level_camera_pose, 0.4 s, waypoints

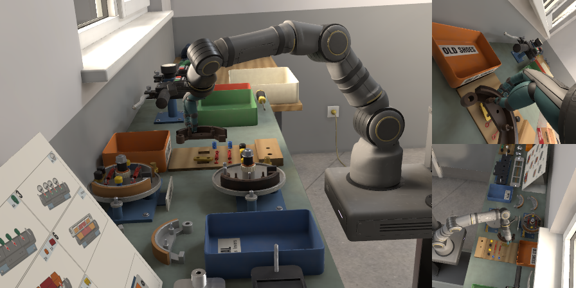R -77 359 1135, 0 100 0, -29 0 96, 4, tips 12 30 104, 20 47 106, 5 47 105. Base. Camera 463, -2 34 94, 100 5 0
R481590534500600500471500596004t500500500i500500500m500500500 B500500500

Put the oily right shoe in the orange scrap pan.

R476588534501600500450500586000t500517493i498492497m499492496
